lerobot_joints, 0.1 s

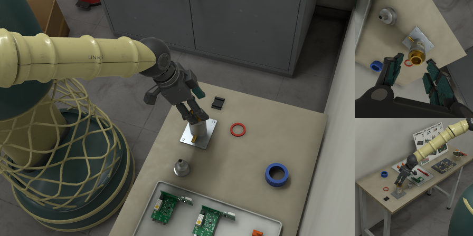R joints 133 8 48 110 -71 -35 48, 682 140 135, 28 22 -94, -62 78 0, 59. Torso joints 555. Camera 1059 -336 1037, -37 39 -84, 83 54 -12
{"j1.pos": 132.8, "j2.pos": 8.0, "j3.pos": 47.6, "j4.pos": 110.3, "j5.pos": -71.3, "j6.pos": -34.9, "j7.pos": 47.6, "grip.pos": 53, "t1.pos": 554.6}

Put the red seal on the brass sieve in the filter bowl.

{"j1.pos": 126.9, "j2.pos": 10.6, "j3.pos": 51.9, "j4.pos": 104.3, "j5.pos": -68.6, "j6.pos": -38.8, "j7.pos": 31.9, "grip.pos": 60, "t1.pos": 555.6}
